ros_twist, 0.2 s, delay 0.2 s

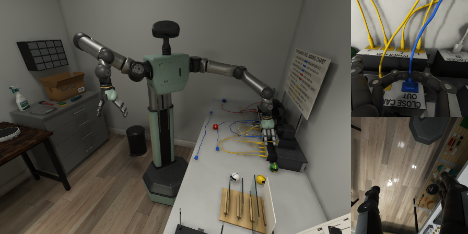R 269 -469 346, 0 0 -100, 42 91 0, 126, tips 0 -75 145, 23 74 147, 0 74 147, -23 74 147. L 672 443 92, 22 14 -97, -65 76 -4, 0, tips 0 11 128, 23 -96 134, 0 -6 130, -23 -96 134. Base. Camera 1191 -570 764, -77 43 -46, 49 87 -2

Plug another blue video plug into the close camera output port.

right_twist: {linear: {x: -0.002, y: -0.003, z: -0.001}, angular: {x: 0.00, y: 0.00, z: 0.00}}
right_gripper: {position: 0.126}
right_thumb: {thumb_x: 0.000, thumb_y: 0.000, thumb_z: 0.000}
right_index: {index_x: 0.000, index_y: 0.000, index_z: 0.000}
right_middle: {middle_x: 0.000, middle_y: 0.000, middle_z: 0.000}
right_ring: {ring_x: 0.000, ring_y: 0.000, ring_z: 0.000}
left_twist: {linear: {x: 0.016, y: 0.018, z: 0.001}, angular: {x: 0.00, y: 0.00, z: 0.00}}
left_gripper: {position: 0.000}
left_thumb: {thumb_x: 0.000, thumb_y: 0.000, thumb_z: 0.005}
left_index: {index_x: 0.000, index_y: 0.018, index_z: 0.010}
left_middle: {middle_x: 0.000, middle_y: -0.001, middle_z: 0.005}
left_ring: {ring_x: 0.000, ring_y: 0.000, ring_z: 0.000}
cmd_vel: {linear: {x: 0.000, y: 0.000}, angular: {z: 0.00}}
